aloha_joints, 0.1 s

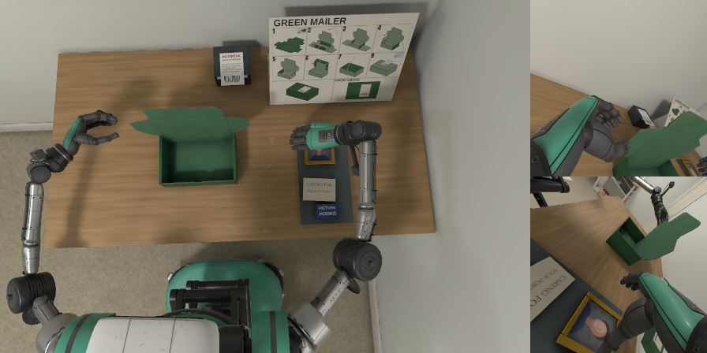R joints 79 50 -47 57 101 -93 -90, 608 -361 888, 17 0 -99, 0 100 0, 96, tips 15 -19 119, 21 111 121, 4 112 121, -13 113 118, -27 107 100. L joints 47 51 -21 89 104 -43 32, 652 226 984, 15 -94 -31, -99 -15 -3, 32, tips 15 -23 125, 21 -70 125, 4 -70 126, -13 -71 122, -28 -72 109. Torso joints 177. Base. Camera 324 -196 1928, 18 -1 -98, -3 -100 0
[0.818, 0.890, -0.361, 1.545, 1.810, -0.743, 0.550, 0.33, 0.015, -0.023, 0.125, 0.021, -0.070, 0.125, 0.004, -0.070, 0.126, -0.013, -0.071, 0.122, -0.028, -0.072, 0.109, 1.382, 0.868, -0.813, 0.990, 1.756, -1.622, -1.569, 1.00, 0.015, -0.019, 0.119, 0.021, 0.111, 0.121, 0.004, 0.112, 0.121, -0.013, 0.113, 0.118, -0.027, 0.107, 0.100, 0.177, 0.000, 0.000, 0.000]

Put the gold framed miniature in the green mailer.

[0.817, 0.889, -0.361, 1.544, 1.810, -0.743, 0.550, 0.33, 0.015, -0.023, 0.125, 0.021, -0.070, 0.125, 0.004, -0.070, 0.126, -0.013, -0.071, 0.122, -0.028, -0.073, 0.109, 1.374, 0.850, -0.815, 0.918, 1.743, -1.617, -1.634, 1.00, 0.015, -0.021, 0.118, 0.021, 0.113, 0.119, 0.004, 0.114, 0.120, -0.012, 0.115, 0.117, -0.028, 0.111, 0.097, 0.177, 0.000, 0.000, 0.000]
